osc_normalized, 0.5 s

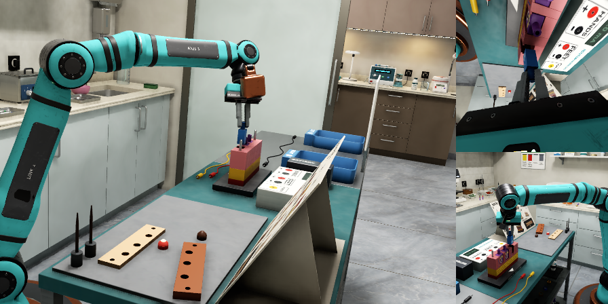R 499 543 206, 29 -37 -88, 79 61 0, 12. Camera 1084 -755 480, -42 87 -25, 88 46 10

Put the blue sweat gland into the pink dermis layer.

[-0.003, 0.003, -0.161, -0.014, -0.005, 0.014, 1.00]
